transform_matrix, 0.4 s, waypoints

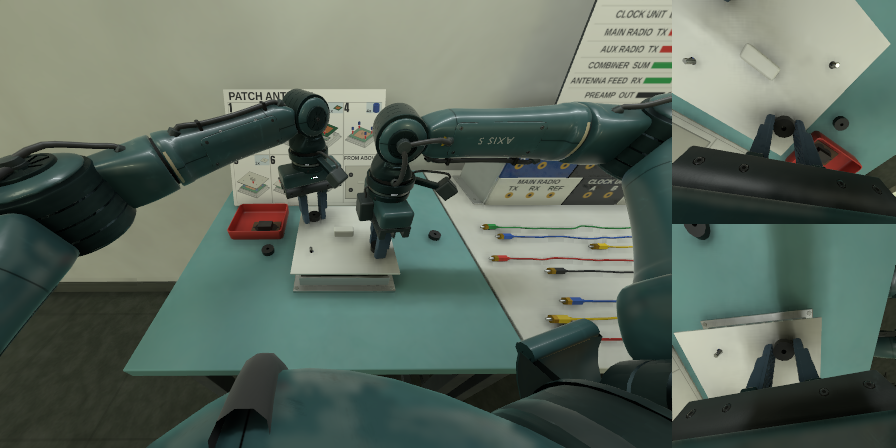R 365 -180 879, 0 0 -100, -99 16 0, 27. L 488 -83 878, 0 0 -100, -14 99 0, 27. Base. Head -16 42. Camera 110 -23 1194, 71 -21 -67, -28 -96 0
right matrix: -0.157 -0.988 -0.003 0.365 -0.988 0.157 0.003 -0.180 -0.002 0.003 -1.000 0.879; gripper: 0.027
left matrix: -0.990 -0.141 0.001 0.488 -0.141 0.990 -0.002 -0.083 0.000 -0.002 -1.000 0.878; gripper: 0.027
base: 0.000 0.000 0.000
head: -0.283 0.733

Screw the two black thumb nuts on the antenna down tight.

right matrix: 0.357 -0.934 -0.003 0.365 -0.934 -0.357 0.000 -0.181 -0.002 0.003 -1.000 0.879; gripper: 0.038
left matrix: -0.794 -0.608 0.001 0.488 -0.608 0.794 -0.001 -0.083 0.000 -0.002 -1.000 0.878; gripper: 0.038
head: -0.280 0.733
